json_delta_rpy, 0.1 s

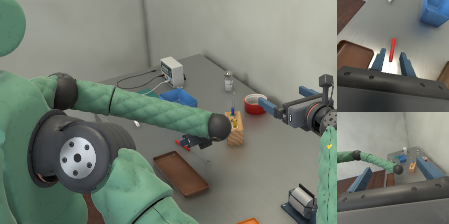R 537 -511 420, 66 74 -7, 74 -67 -4, 110. L 827 -123 45, 42 67 -61, 85 -53 0, 35. Camera -671 -771 1090, 79 37 -49, 39 -92 -8

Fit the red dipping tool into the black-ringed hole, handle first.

{"right": {"position": {"x": 0.3, "y": -0.1, "z": -0.2}}, "left": {"position": {"x": 0.4, "y": 0.9, "z": -8.7}}}
